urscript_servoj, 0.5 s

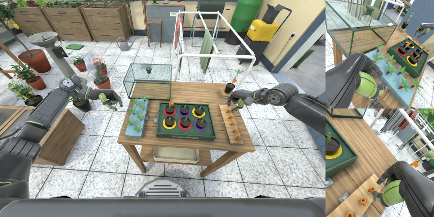R joints 41 75 -48 105 69 -49 13, 489 -365 68, 3 1 -100, 96 28 3, 10, tips 15 29 125, 15 65 126, 6 44 74, -10 40 66, -21 39 60. L joints 42 46 -34 71 114 -83 -5, 474 226 89, -55 -65 -53, -81 57 14, 10, tips 15 -29 124, 16 -64 125, 6 -43 75, -10 -40 66, -21 -39 60. Torso joints 427. Base. Head 0 52. Camera 98 -1 549, 62 0 -78, 0 -100 0
servoj([0.7200, 1.3025, -0.8437, 1.8300, 1.2108, -0.8549, 0.2264]) # right
rq_move(228) # right
set_thumb([0.015, 0.029, 0.125]) # right
set_index([0.015, 0.065, 0.126]) # right
set_middle([0.006, 0.044, 0.074]) # right
set_ring([-0.010, 0.040, 0.066]) # right
set_little([-0.021, 0.039, 0.060]) # right
servoj([0.7356, 0.8095, -0.5999, 1.2353, 1.9860, -1.4418, -0.0906]) # left
rq_move(229) # left
set_thumb([0.015, -0.029, 0.124]) # left
set_index([0.016, -0.064, 0.125]) # left
set_middle([0.006, -0.043, 0.075]) # left
set_ring([-0.010, -0.040, 0.066]) # left
set_little([-0.021, -0.039, 0.060]) # left
set_torso([0.427])
set_base([0.000, 0.000, 0.0000])
set_head([-0.0012, 0.8995])

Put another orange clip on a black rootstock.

servoj([0.7110, 1.2931, -0.8516, 1.8191, 1.1957, -0.8515, 0.2248]) # right
rq_move(227) # right
set_index([0.015, 0.064, 0.125]) # right
set_middle([0.006, 0.044, 0.073]) # right
set_ring([-0.010, 0.040, 0.065]) # right
rq_move(228) # left
set_index([0.015, -0.064, 0.125]) # left
set_middle([0.006, -0.044, 0.075]) # left
set_base([0.000, 0.000, 0.0002])
set_head([0.0003, 0.8981])
